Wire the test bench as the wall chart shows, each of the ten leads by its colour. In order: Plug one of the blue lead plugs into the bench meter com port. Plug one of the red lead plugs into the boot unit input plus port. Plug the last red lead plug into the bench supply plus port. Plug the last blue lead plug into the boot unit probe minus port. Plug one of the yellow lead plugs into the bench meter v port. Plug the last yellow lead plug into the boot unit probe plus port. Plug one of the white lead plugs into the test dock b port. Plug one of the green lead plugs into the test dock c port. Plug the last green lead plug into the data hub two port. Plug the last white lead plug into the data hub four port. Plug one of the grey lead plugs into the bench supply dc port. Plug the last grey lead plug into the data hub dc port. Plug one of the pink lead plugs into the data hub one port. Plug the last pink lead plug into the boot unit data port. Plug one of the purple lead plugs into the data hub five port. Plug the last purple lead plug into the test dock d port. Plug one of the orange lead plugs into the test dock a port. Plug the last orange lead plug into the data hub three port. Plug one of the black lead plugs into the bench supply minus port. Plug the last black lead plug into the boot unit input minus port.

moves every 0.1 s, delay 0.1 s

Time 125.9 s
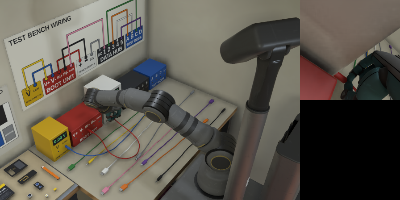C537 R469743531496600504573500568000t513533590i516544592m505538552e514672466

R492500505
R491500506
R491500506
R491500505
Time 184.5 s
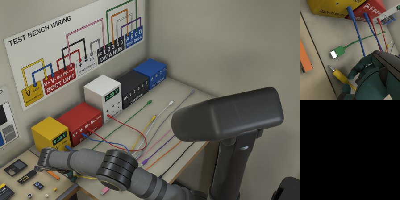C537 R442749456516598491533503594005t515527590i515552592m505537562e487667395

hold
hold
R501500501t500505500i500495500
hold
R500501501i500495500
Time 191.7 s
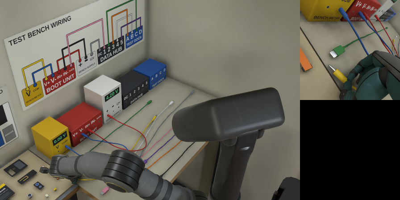C537 R442752455494600499535502594000t515532590i516545592m506537559e491662390

R501486501
R500487501t501509496i502492495m500500499
hold
Rt501510495i502490494m500500499
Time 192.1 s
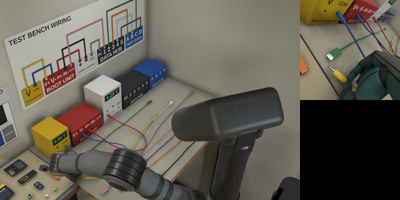C537 R442748456495600500534502594000t515533591i517546592m506537558e492661390

Rt501511494i500490493
hold
Rt502512493i502488493m500500499
hold
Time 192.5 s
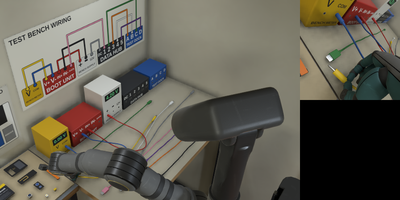C537 R442748456495600500535502594000t514533591i516546592m506537558e492661390

R501499501t503513492i503487492
R501487506499506501500t503514491i503487490
R501470515497515503500
R498464525496523504500t503515491i503486490m500500499
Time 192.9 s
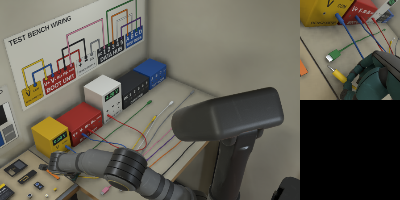C537 R442746456494600500537502593000t514533591i516545592m506537557e493660391

R495470533494529505500t503516490i503485489
R495483529495524504500
R496493520496516503500t503517489i503484488m500500499
hold
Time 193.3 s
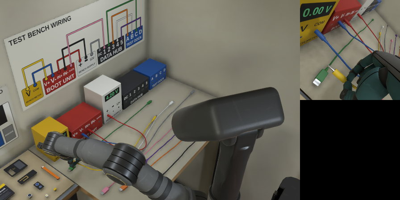C537 R440738465489599497560509580000t514533591i516545592m506537556e490664398

Rt503518488i503483487
hold
Rt504519487i504482486
R500500501
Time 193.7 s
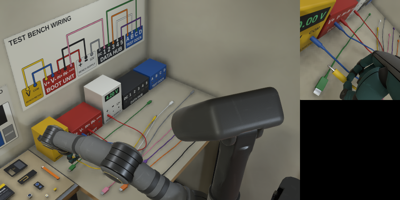C537 R440738466488599496563511577000t514533591i516546593m506537555e489665399

R496502504t504520486i504481485m500501499
R490506509501499500500
R482511515t504521485i505480484
R475514519500498501500
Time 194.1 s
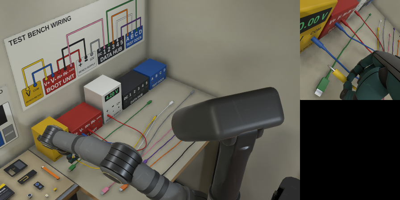C537 R439738467488599496563511577000t514533591i516546593m506538555e488666399

R475513519500498501500t504522484i505480483m500500499
R480510516
R486505512t505523482i506479481
R490502509
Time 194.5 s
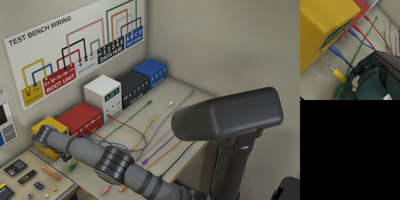C537 R432742472488599496561510579000t514533591i516546593m506538554e483674405

R493500507t505523481i506478480m500500499
R495500505
R496500504
R496499503
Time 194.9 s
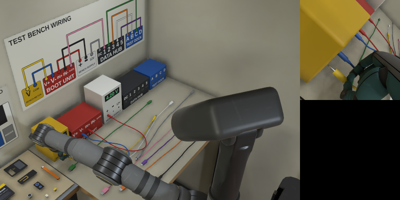C537 R429743474488599496561511579000t514533591i515546593m506538553e482678408

R496499504
R496500504
R497500504
hold
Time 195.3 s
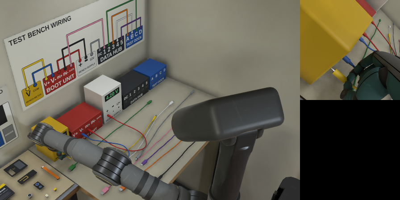C537 R428743475488599496561511579000t514534591i515546593m506538553e481679409

hold
hold
R496500502500504500500
R494500502500507500500
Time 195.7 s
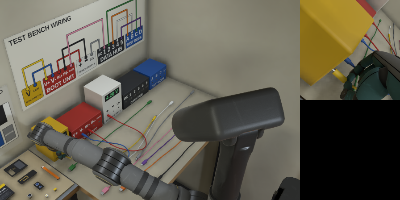C537 R427742475488599496561511579000t514534591i515546593m506538553e481680409

R493500503500508500500
R494500504
R493500505
R492500506
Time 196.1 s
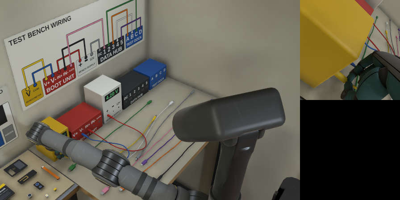C537 R426743476488599497566510574000t513534591i515546593m506538553e480684411

R492500506
R491500506
hold
R494500504
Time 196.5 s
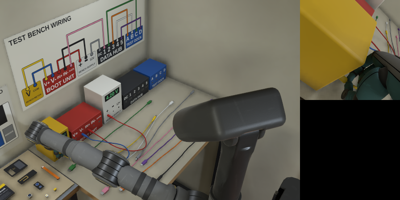C537 R425743476488599497567510574000t513534591i515546593m506538553e480687413

R496500503500497500500
R500500502500495500500
R502500501500494500500
R505500500500494501500
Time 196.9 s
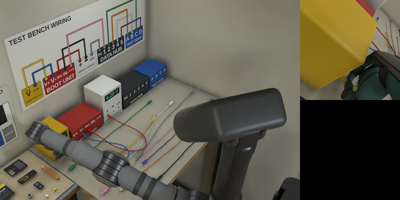C537 R425743476488599497564510576000t513534591i515546593m506538553e480685412

R505500500500495500500
hold
Rt505522483i506479482
Rt505524481i506477480
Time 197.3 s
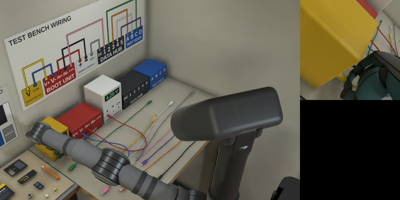C537 R426743476488599496561510579000t514534591i515546593m506538553e481681410

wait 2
Rt504522483i505479482
Rt502512491i503488490m500499504
Rt501499498i500501497m499499507
Rt500494500i499505499m499501507
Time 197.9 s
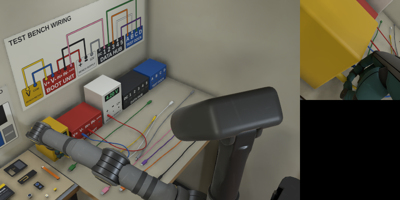C537 R426743476488599496561510579000t515533590i516546592m506537556e481682410

Rt500494500i499506500m500501504
Rt499494501m500500502
Rt500498500i500502500m500500501
Rm500500501
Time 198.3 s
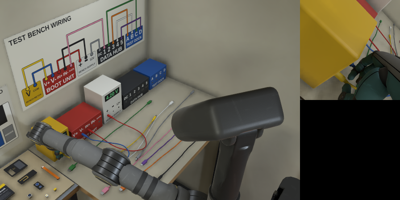C537 R426743476488599496561510579004t514527591i515552592m505537561e481681410

R500498500m500500501
R501497500
R503491499
R506482497i500499500m500499501
R516475495500506500500
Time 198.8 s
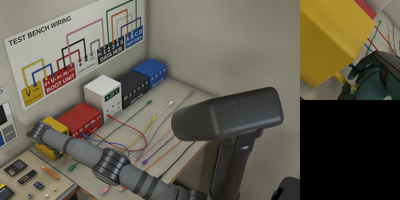C537 R427741476488599496561510579004t515528590i515552591m505537562e481680409

R531472493500515499500
R546473492500526499500
R559478493500535498500
R565484494500540498500
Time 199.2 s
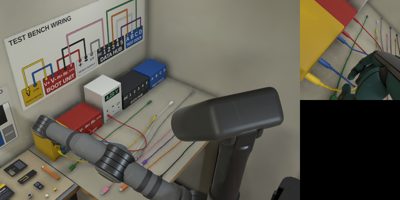C537 R438733474488599499576510565003t515528590i515551591m505536562e485672406

R568491495500543498500
R567497497500544498500
R565503498500545497500
R563510500499545497500
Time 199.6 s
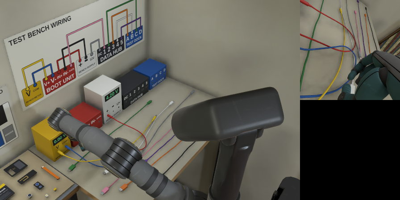C537 R458731473490599504596509525003t515528590i515551591m505536562e489666405

R561516502499545497500
R555520504499542497500
R547521504499537498500
R534517504499527498500
